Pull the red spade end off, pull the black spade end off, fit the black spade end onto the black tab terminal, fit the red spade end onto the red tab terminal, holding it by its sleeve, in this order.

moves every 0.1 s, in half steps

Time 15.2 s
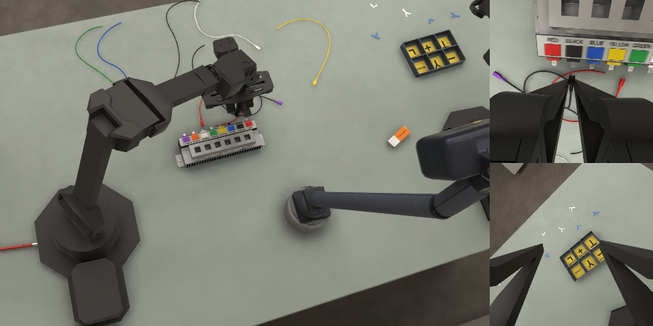C567 R672767451483581556585541467066 L537804399511599496408508461006

L515494500498500499500
L515496500497500501500
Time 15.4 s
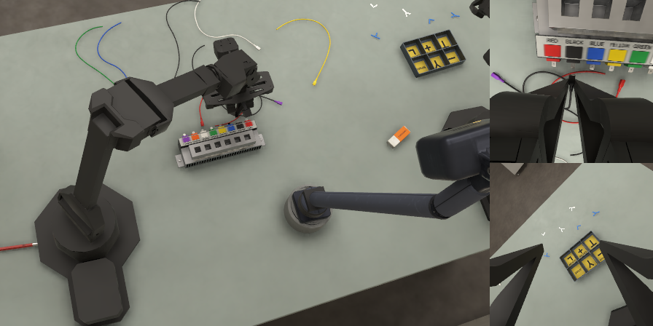C567 R672767451483581556585541467066 L537805398510599495408507461006

L515496498497500501500
hold
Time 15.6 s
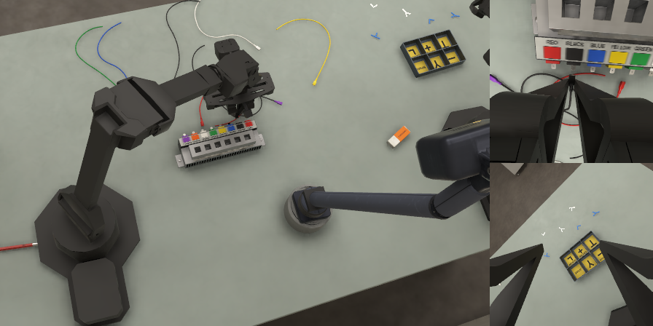C567 R672767451483581556585541467066 L537806398508599493408505461006

hold
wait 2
L515486500501500496500
